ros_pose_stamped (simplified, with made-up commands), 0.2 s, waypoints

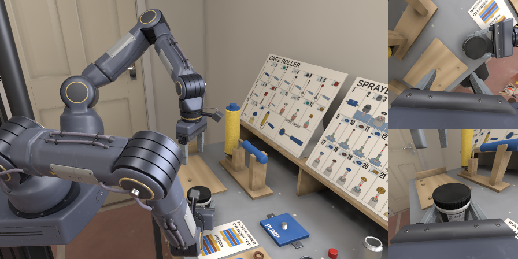R 448 -13 836, 17 95 -25, 99 -17 0, 71. L 432 76 963, 0 0 -100, -52 -85 0, 84. Base. Camera 441 -776 1424, 0 92 -40, 100 -1 -3
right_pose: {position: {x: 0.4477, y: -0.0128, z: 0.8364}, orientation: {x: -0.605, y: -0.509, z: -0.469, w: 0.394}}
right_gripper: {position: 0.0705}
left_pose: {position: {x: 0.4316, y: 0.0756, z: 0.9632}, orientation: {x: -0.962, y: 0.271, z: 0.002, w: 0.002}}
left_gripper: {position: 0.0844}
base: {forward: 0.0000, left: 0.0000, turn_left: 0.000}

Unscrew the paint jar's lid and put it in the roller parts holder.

right_pose: {position: {x: 0.4469, y: -0.0132, z: 0.8329}, orientation: {x: -0.606, y: -0.512, z: -0.467, w: 0.391}}
right_gripper: {position: 0.0553}
left_pose: {position: {x: 0.4399, y: 0.0271, z: 0.9565}, orientation: {x: -0.932, y: 0.362, z: -0.002, w: 0.000}}
base: {forward: 0.0000, left: 0.0001, turn_left: 0.000}
